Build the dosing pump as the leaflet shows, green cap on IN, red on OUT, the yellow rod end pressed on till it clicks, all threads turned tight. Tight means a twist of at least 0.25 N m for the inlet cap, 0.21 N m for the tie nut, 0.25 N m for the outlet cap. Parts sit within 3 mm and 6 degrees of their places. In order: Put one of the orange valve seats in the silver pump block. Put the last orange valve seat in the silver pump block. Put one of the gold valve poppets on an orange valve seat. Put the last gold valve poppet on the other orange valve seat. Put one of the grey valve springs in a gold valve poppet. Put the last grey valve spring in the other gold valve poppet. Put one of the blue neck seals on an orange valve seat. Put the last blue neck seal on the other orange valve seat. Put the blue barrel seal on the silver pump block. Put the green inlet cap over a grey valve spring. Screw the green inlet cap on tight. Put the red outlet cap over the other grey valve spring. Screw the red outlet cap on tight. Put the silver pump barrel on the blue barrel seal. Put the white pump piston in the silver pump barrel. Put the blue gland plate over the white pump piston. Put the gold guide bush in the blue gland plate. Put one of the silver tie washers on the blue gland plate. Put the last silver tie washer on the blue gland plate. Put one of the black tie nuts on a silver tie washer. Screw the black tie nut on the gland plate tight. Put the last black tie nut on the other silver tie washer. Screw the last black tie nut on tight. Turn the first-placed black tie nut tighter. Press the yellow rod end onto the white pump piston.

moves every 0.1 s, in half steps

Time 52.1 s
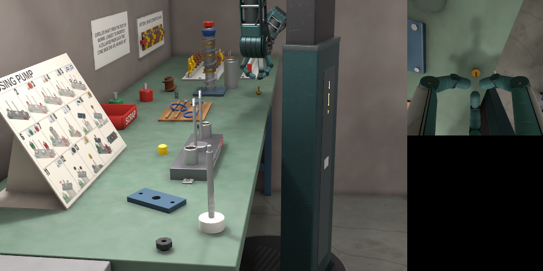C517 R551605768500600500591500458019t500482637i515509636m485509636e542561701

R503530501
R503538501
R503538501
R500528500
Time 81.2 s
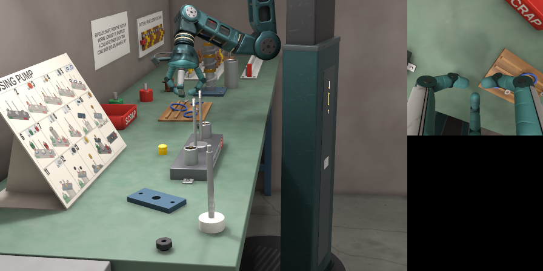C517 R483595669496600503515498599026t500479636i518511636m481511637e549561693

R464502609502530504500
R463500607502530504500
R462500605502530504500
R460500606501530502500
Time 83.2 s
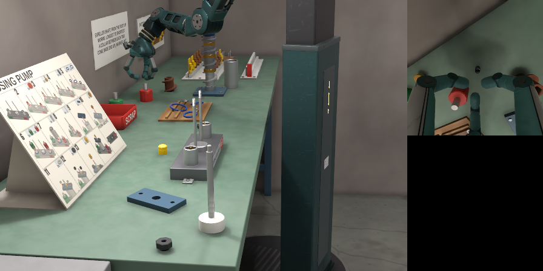C517 R440604776494600501593506535026t500479636i518511636m481511637e504544732

R496526506
R500508500500500500500
R499500498
hold
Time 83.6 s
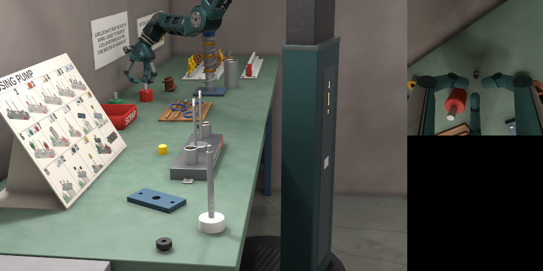C517 R440607777493600501594506535026t500479636i518511636m481511637e503543733

hold
hold
hold
R498498501
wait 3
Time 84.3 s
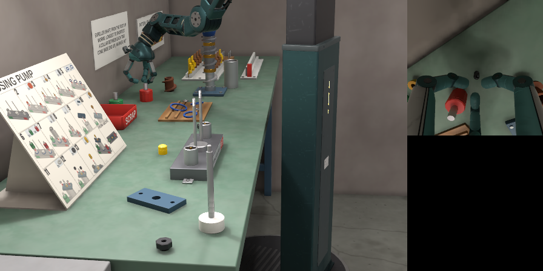C517 R439607777493600501593506535026t500479636i518511636m481511637e503543733

R501514502502500499500
R499526503505500497500
R499536503505500497500
R497540504
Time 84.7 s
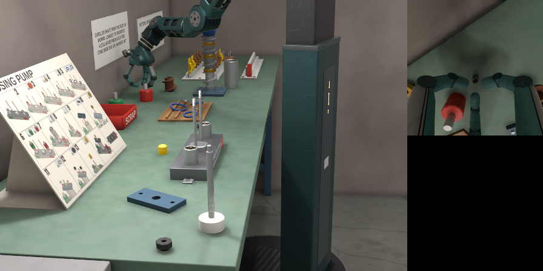C517 R439612778495600504594504535026t500479636i518511636m481511637e502542733

R499534503502500499500
R501524502
hold
R500502500
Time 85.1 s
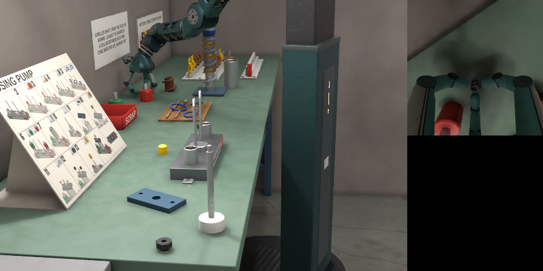C517 R439617778495600505594503535026t500479636i518511636m481511637e500541734

hold
hold
Rt500505500i496498500m504497500
hold
Rt500505500i496498500m504497500
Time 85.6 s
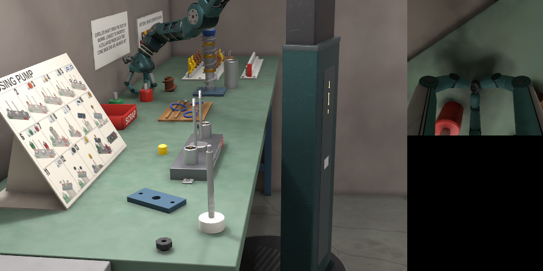C517 R439617778495600505594503535020t500482636i516509636m484509637e500541734

Rt500504500i496498500m505497500
Ri496498500
Rt500503500i496498500m505497500
Rt500504500i498499500m501500499
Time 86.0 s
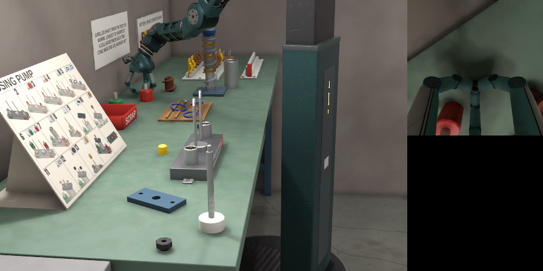C517 R439617778495600505594503535011t500486636i512507637m488507637e500541734

Rt500501499i498499498m503499498
Rt500502498i495497496m505497496
Rt500503496i493496494m508495494
R500490500i494496496m507496495
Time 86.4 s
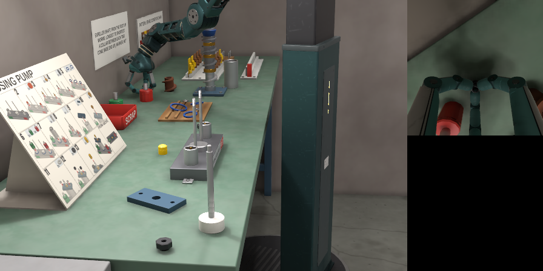C517 R439617778495600505594503535010t500487636i511507636m489506636e500541734

R499472498t500503498
R505450491
R512430479
R521422456
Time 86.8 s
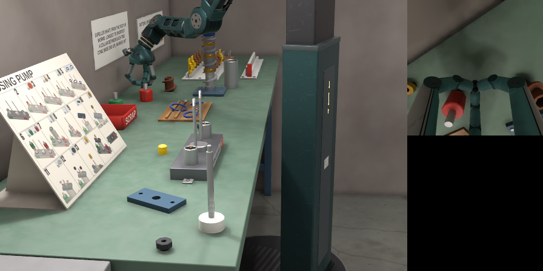C517 R440607776495600505594503535009t500487635i511507636m489506636e504545730

R528426435500500500500
R535440416
R537454406500496500500
R536466400497490499500
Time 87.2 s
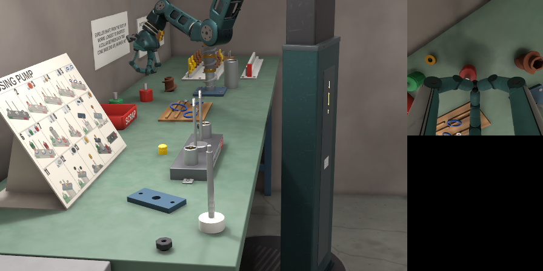C517 R447593760494600506593504536009t500487635i511507636m489506636e512554718

R534474397497486499500
R531482396497482499500
R531486394497482499500
R529490390497482499500
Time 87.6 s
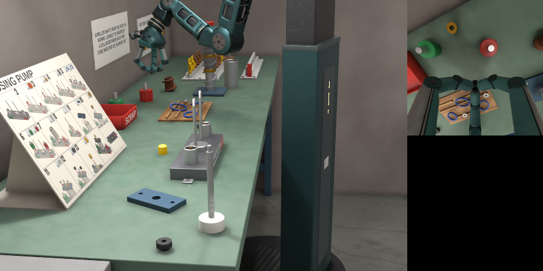C517 R454589737493600504588504547009t500487635i511507636m489506636e521559706

R524492390497482499500
R523492391497482499500
R521492392497482499500
R516494392497482499500
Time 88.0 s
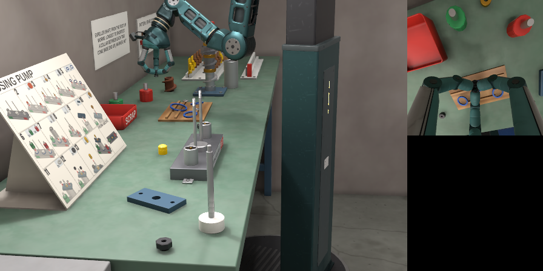C517 R460587713493600503581504558009t500487635i511507636m489506636e529561696

R514494391497482499500
R513494389496482500500
R511494390496484502500
R509492391496484502500
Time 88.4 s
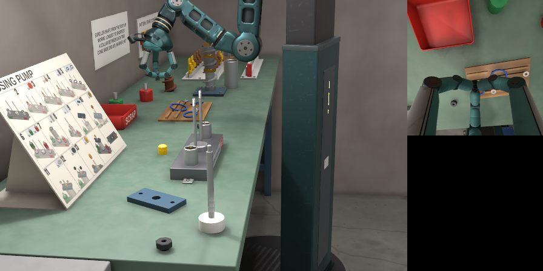C517 R462585689493600501573505568009t500487635i511507636m489506636e535562692

R508492389498482501500
R508492389498482501500
R508490389496482502500
R509488391496482500500
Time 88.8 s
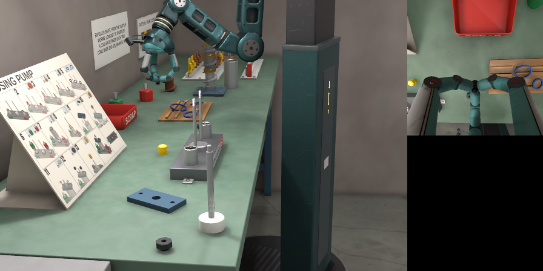C517 R464583665492600499563506578009t500487635i511507636m489506636e535562691

R512486392497482499500
R512486392498482501500
R514484391498484501500
R516482392498484501500
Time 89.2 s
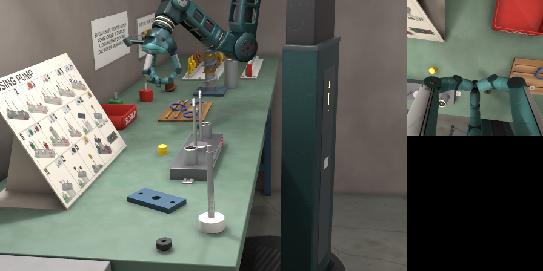C517 R467580641492600497552506585009t500487635i511507636m489506636e528561686

R519480393498482501500
R522480394498482501500
R524478395498482501500
R526478394498482501500
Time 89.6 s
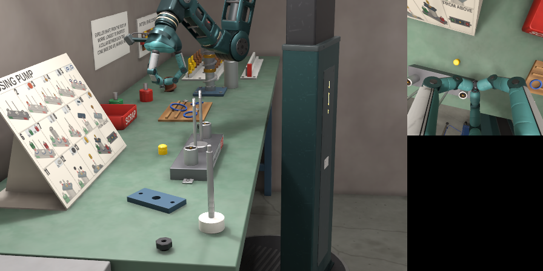C517 R472576618492600496540507591009t500487635i511507636m489506636e521558674

R527478396498482501500
R530480397500482500500
R531482396500484500500
R533486395500484500500
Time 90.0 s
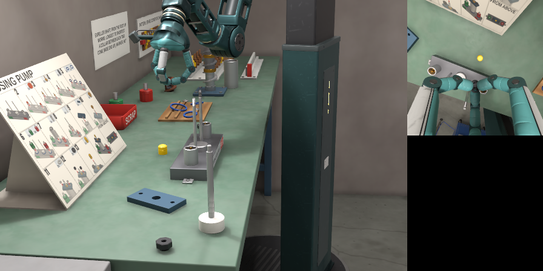C517 R478572595492600496528506596009t500487635i511507636m489506636e517553660

R536492396500482500500
R535506398500482500500
R534522401500482500500
R532542411500482500500
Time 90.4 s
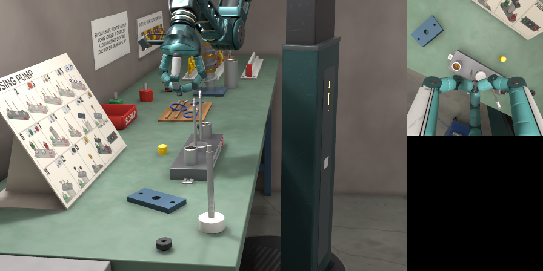C517 R486573572493600496515505599009t500487635i511507636m489506636e517546646

R528562426500484500500
R521580447502484499500
R512592470502484499500
R506586486500488500500
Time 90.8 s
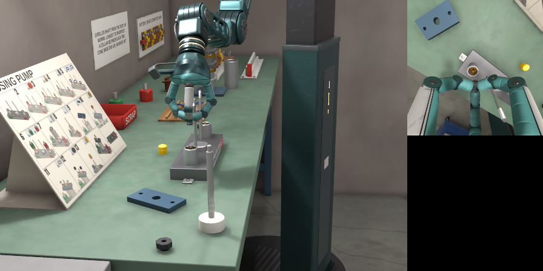C517 R491589560494600498503502600009t500487635i511507636m489506636e518541640

R501566497499492498500
R498538501
R498516501
R498504501498500501500
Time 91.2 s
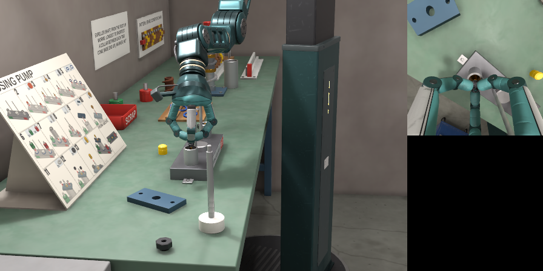C517 R491598559495600498499502600009t500487635i511507636m489506636e518541640

hold
hold
R499498498499500503500
R498498496498500505500t500502499m507495495
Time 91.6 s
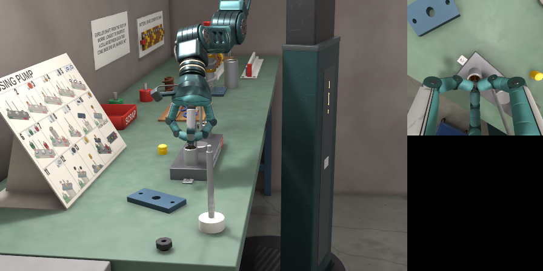C517 R491598559494600497499503600009t500487635i511507636m489506636e518542640

hold
hold
R500506500
R498514501
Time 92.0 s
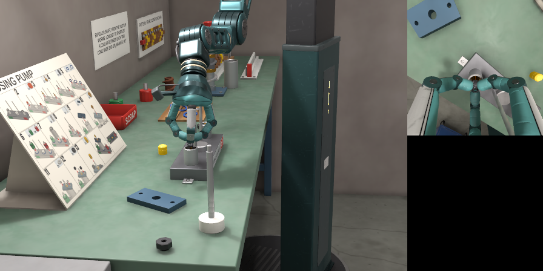C517 R491599559492600497499503600009t500487635i511507636m489506636e519542640

R498516501
R500514500
R500508500
hold
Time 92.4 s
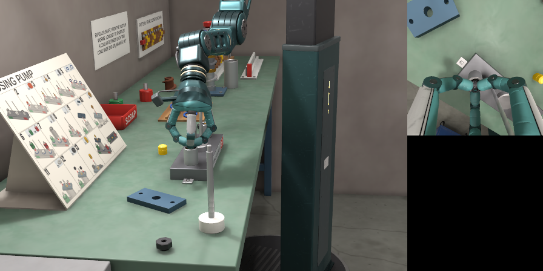C517 R490602559492600497499503600009t500487635i511507636m489506636e518542640

R500500500
hold
Rt500502499i496497497m505496496
Rt500501500i498499499m502499499
Rt500499500i501500500m499500500
Rt500498500i501501500m499501500
